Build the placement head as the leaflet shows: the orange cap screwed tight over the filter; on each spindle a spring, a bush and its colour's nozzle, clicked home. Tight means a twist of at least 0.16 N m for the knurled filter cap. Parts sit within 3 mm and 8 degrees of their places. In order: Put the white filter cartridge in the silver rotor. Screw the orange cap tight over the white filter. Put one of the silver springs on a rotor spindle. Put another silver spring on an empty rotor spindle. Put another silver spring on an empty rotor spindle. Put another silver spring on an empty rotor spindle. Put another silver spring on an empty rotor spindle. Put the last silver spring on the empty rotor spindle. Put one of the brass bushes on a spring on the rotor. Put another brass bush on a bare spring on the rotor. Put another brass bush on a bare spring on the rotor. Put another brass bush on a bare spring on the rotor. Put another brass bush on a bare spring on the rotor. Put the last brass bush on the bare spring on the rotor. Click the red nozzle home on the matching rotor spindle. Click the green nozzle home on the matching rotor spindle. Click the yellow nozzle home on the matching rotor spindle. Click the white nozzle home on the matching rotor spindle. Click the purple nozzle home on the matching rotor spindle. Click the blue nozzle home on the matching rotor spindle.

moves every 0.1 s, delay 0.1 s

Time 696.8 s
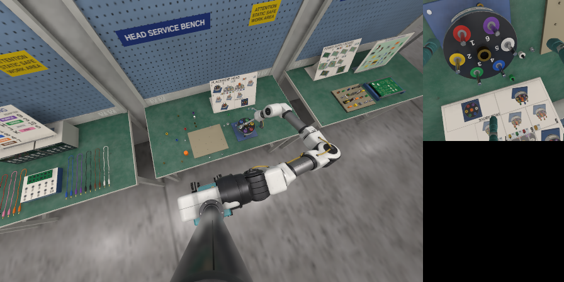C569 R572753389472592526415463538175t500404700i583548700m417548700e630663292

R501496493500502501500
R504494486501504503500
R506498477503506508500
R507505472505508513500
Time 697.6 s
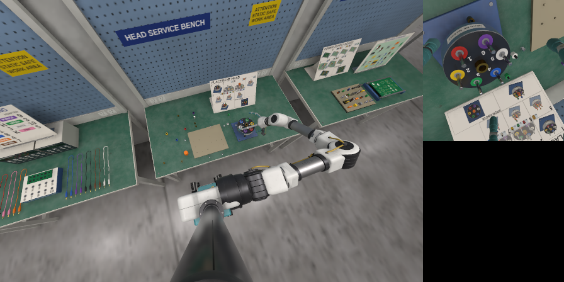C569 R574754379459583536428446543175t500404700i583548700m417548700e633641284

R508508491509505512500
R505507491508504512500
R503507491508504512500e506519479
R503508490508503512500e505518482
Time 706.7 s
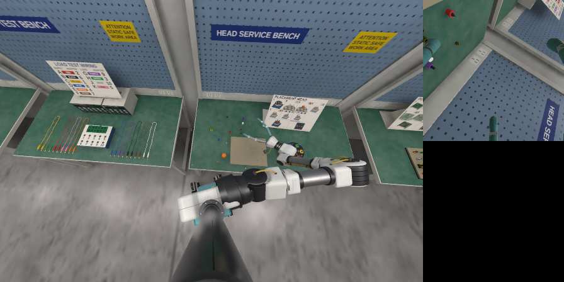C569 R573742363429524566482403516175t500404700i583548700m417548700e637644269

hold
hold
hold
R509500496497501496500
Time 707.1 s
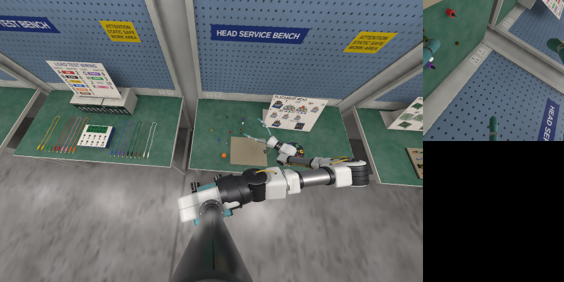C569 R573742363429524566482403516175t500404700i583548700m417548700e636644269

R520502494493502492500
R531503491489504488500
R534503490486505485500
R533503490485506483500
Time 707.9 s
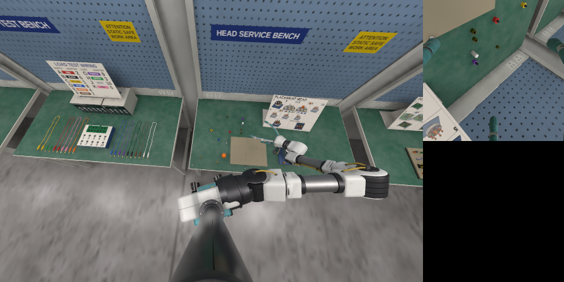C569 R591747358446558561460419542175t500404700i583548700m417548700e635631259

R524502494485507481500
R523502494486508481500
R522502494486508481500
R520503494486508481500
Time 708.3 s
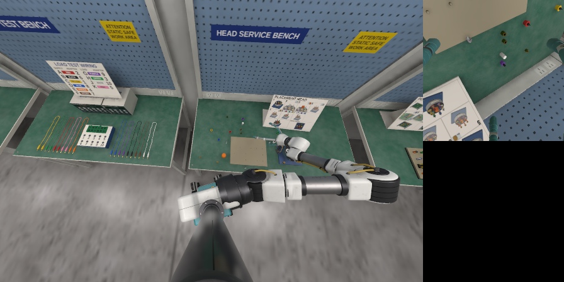C569 R600749356465577554449436558175t500404700i583548700m417548700e633624256

R520503494486508480500
R519504495487509480500
R520504495487509480500
R519504495488509480500
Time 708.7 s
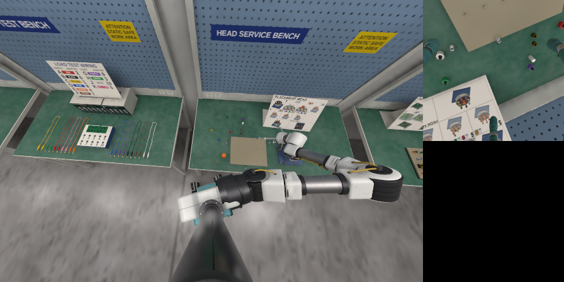C569 R610751353490590542444460572175t500404700i583548700m417548700e632621258

R519504495488509480500
R519504496489509480500
R520504495489509479500
R520505495489509479500
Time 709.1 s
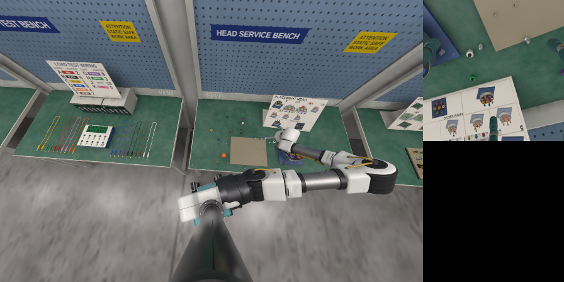C569 R617753351511594531444480581175t500404700i583548700m417548700e633623263

R520506495490509479500
R521506496490509478500
R522506495491509478500
R522506495491509478500
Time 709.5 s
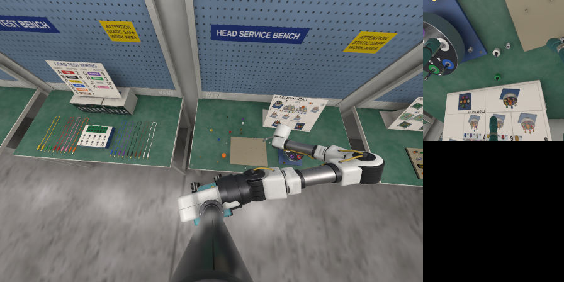C569 R626755349535592518451502587175t500404700i583548700m417548700e634630271

R522508495491509478500
R523509494492509477500
R524511494492509477500
R527512493493508477500
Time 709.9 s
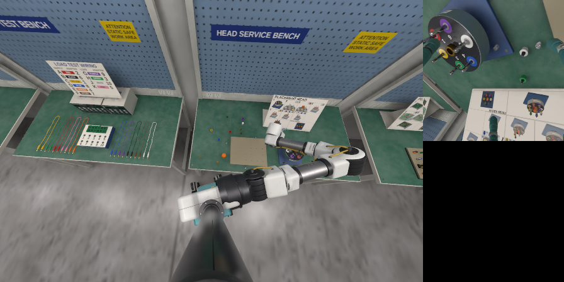C569 R635758346557582505462521590175t500404700i583548700m417548700e634642280

R528514493493508477500
R530518493493507477500
R530521493494507478500
R526523494495505482500
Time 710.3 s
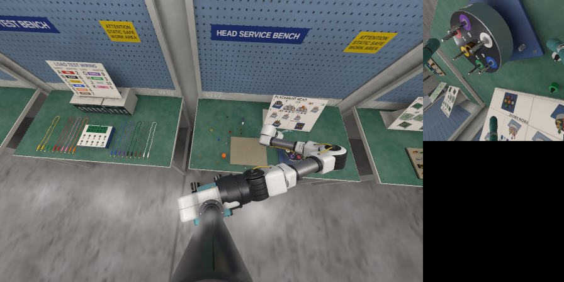C569 R646762344576565493477536590175t500404700i583548700m417548700e633657288

R520522494497504487500
R512515496
hold
hold
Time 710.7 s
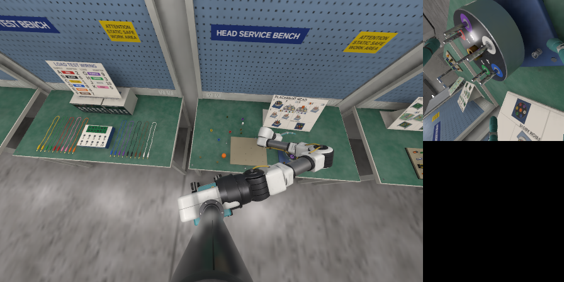C569 R653768342584553487487542590175t500404700i583548700m417548700e629670292

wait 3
R499498498
hold
R499498497
R499498498
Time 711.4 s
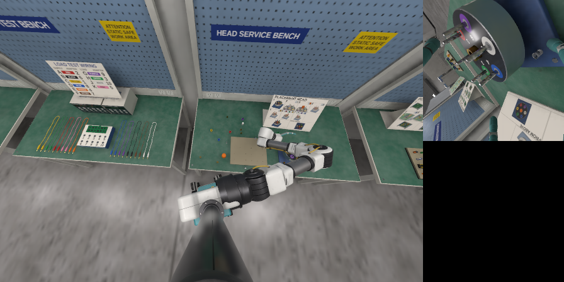C569 R653768342584553487487542590175t500404700i583548700m417548700e630669292

hold
hold
R507499498500500499500
R515500498
R520501497
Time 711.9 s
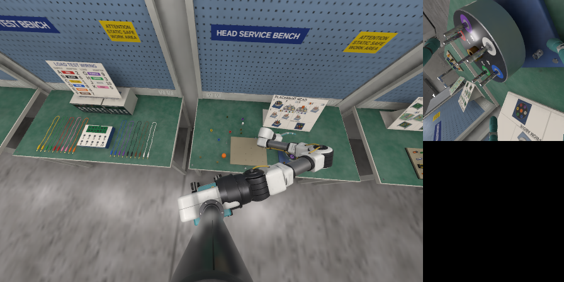C569 R653768342584553487487542590175t500404700i583548700m417548700e630669292

R520500497
R518499496
R516499497
R512499500
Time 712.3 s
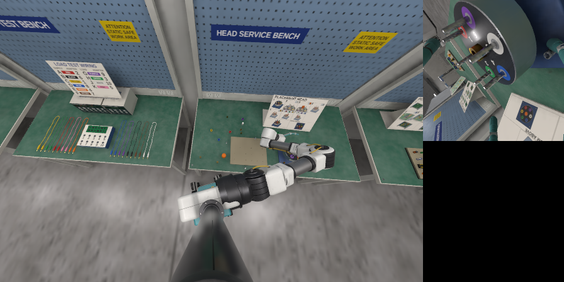C569 R661768341584553487487543590175t500404700i583548700m417548700e631667290

R509499505
R506499509
R504499512
R503499513
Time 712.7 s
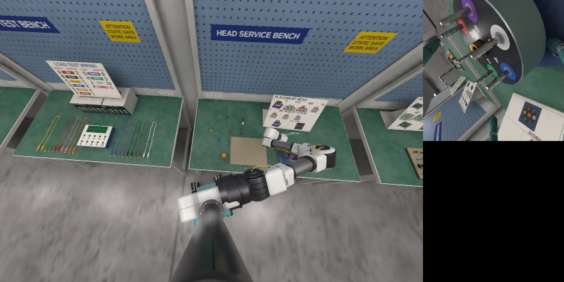C569 R664769342584553487487543590175t500404700i583548700m417548700e630667291

R502498513
R502498513
R502498511
R501499506
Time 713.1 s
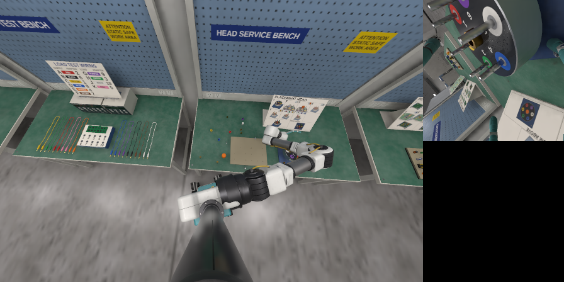C569 R665769347584553487487543590175t500404700i583548700m417548700e629670292

R498498499
R491496497
R483493497
R475491495
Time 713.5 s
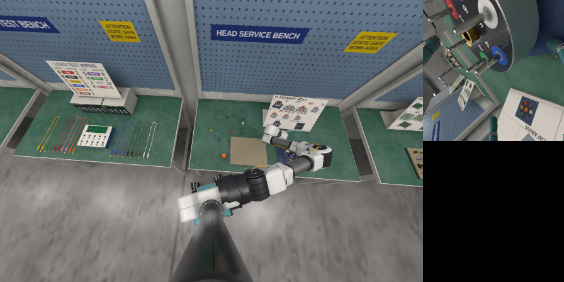C569 R664768348584553487487542590175t500404700i583548700m417548700e629670292

R472490492
R478491492
hold
hold
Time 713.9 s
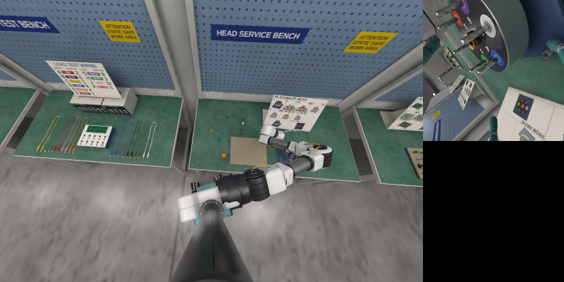C569 R657766346584553487487542590175t500404700i583548700m417548700e629670292

hold
hold
R495491499
R491483499500500501500
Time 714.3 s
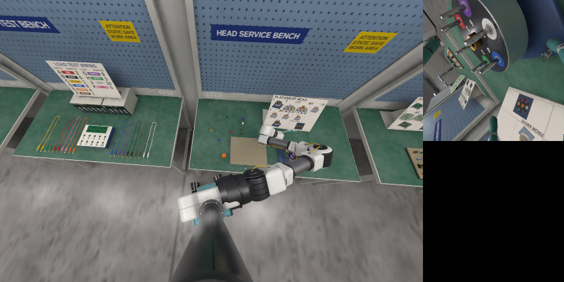C569 R656766346584553487487543590175t500404700i583548700m417548700e629670292

R490477500501500505500
R492476500501500510500
R497478499502500516500
R501483498503500520500t500503500i498499500m502499500
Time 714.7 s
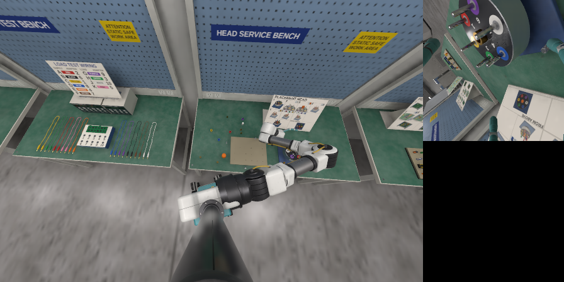C569 R653760346581558488484541590175t500404700i583548700m417548700e631665291

R504485498504500523500t500508500i493496500m507496500
R505487498504500523500t500512500i490494500m510494500
R506488498503500524500t500511500i490494500m510494500
R506488498503500524500t500511500i490495500m510495500e503462476
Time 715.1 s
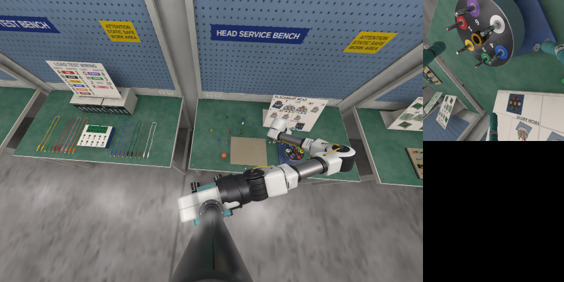C569 R654757346564576490475533591158t500415700i574543700m426543700e634649285

R506488498504500524500t500511500i490495500m510495500
R506489497504500524500t500511500i490495500m509495500
R507489497504500524500t500511500i491494500m509494500
R507490497504500523500t500511500i491494500m509494500
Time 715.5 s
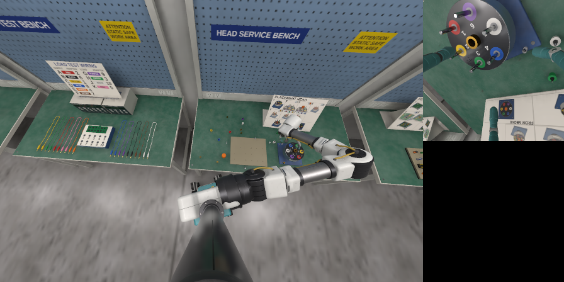C569 R654755346542590493468522592130t500429700i561536700m438536700e634637277

R507490498504500523500t500511500i490494500m510494500
R507490498504500523500t500511500i490494500m510494500
R507490498504500524500t500511500i490494500m510494500
R506490498503500522500t500511500i490494500m510494500
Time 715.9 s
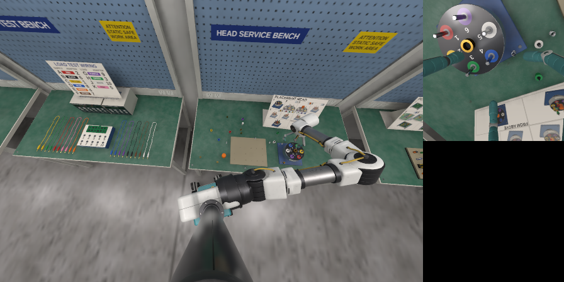C569 R655753346518598497464509593100t500444700i549528700m451528700e634631271

R504493499503500516500t500512500i490494500m510494500
Rt500512500i490494500m510494500
Rt500512500i489494500m511494500
R498498499500500501500t500512500i489494500m511494500
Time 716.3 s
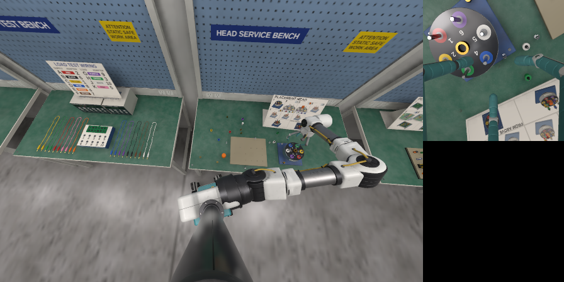C569 R655751346501600500463500593070t500460700i536521700m463521700e634630268

Rt500513500i489494500m511494500
Rt500513500i489494500m511494500
Rt500504499i495497499m505497499
Rt500516495i480488493m520489493
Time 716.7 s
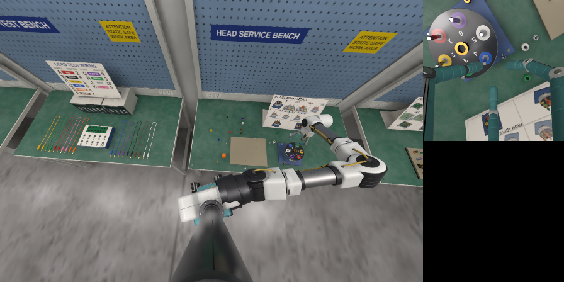C569 R655751346500600500463500593037t500476700i522513700m478513700e634630268

Rt500502500i497498500m504498500
Rt500509498i490494497m510494497
Rt500494502i507504503m493504503 B497502505
Rt500496501 B487506519
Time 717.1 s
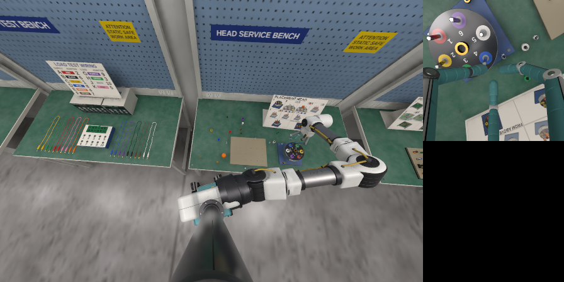C569 R655751346500600500463500593017t500484697i512507697m488507697e634630268

B474511537
Rm498501501 B464514551
B463515553
B469513545
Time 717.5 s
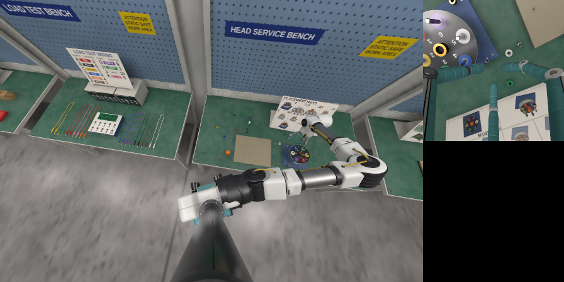C569 R654751346500600500463500593030t500479699i518510699m481511699e633630268

B481508528
hold
hold
hold
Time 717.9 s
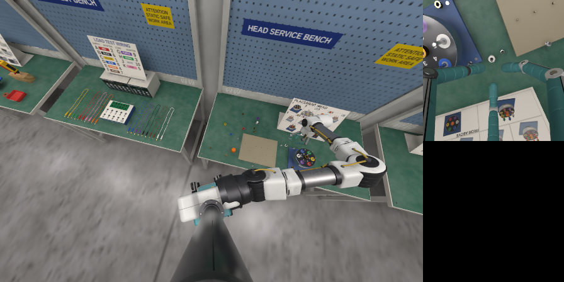C569 R657750347501600500463500593030t500479699i518510699m481511699e637631270

hold
hold
hold
hold
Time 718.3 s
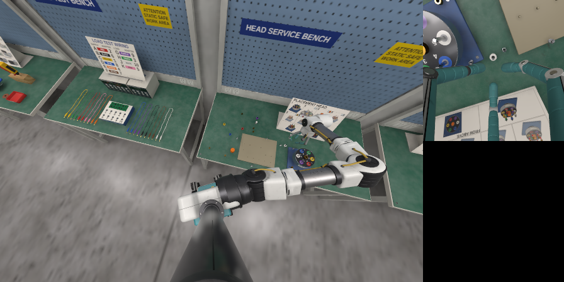C569 R655751346500600500463500593030t500479699i518510699m481511699e634631268

hold
hold
hold
R492502507
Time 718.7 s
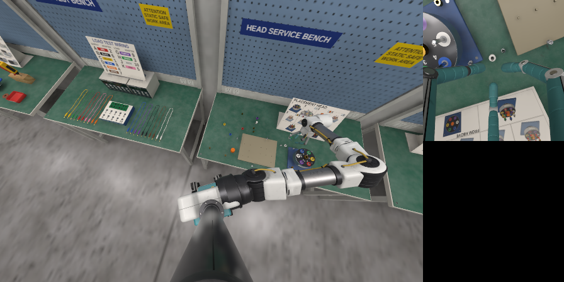C569 R655751346500600500463500593030t500479699i518510699m481511699e634630268

R484506516
R473511528
R465515537
R459517543
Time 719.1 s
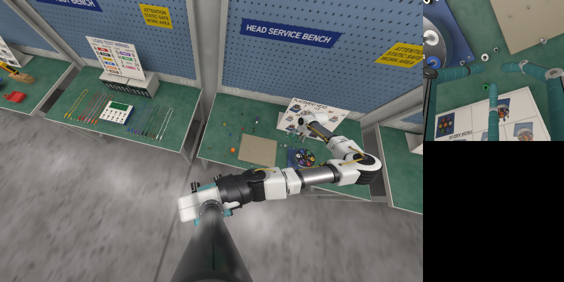C569 R649754354500600500463500593030t500479699i518510699m481511699e634635273

R456518547
R454519548
R454520549
R454520549500501500500
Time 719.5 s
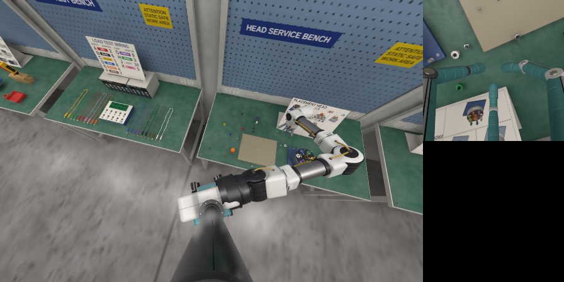C569 R635761369500600500463500593030t500479699i518510699m481511699e633649285

R454520549
R454519549
R454519548
R454520548
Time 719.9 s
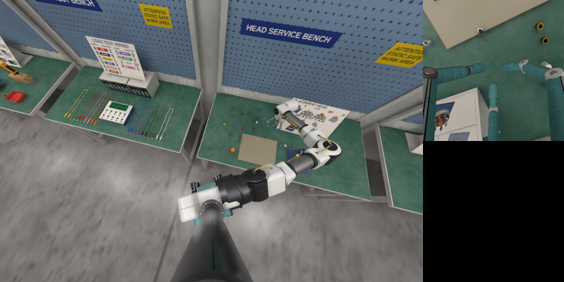C569 R622767383500600499464501593030t500479699i518510699m481511699e629661294

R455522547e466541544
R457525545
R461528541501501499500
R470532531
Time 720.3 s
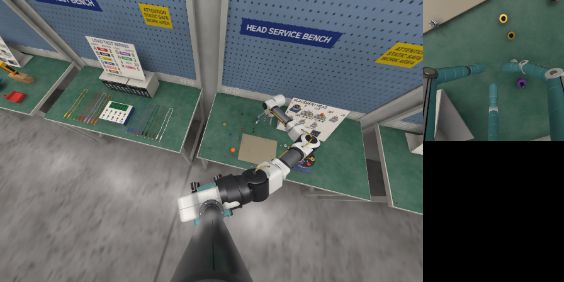C569 R609774399500600499464501593030t500479699i518510699m481511699e620675308

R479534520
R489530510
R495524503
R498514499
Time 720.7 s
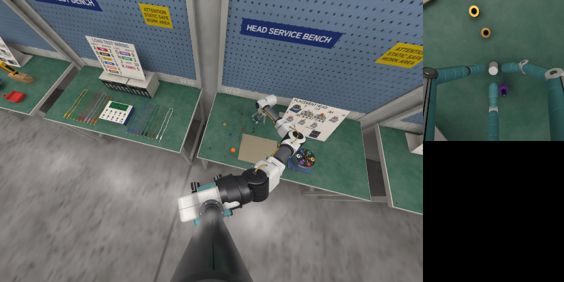C569 R602785405500600499465501594030t500479699i518510699m481511699e610684317

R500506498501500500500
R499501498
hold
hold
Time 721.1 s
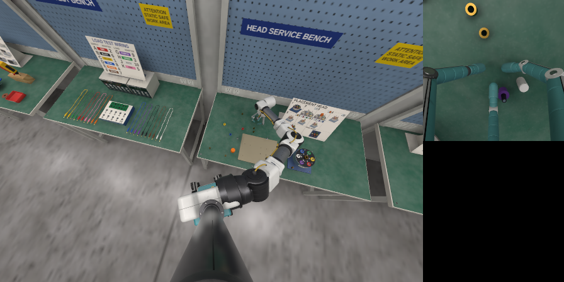C569 R602788406500600500465500594030t500479699i518510699m481511699e609686318

R499487499
R498477501
R492473514
R485480527
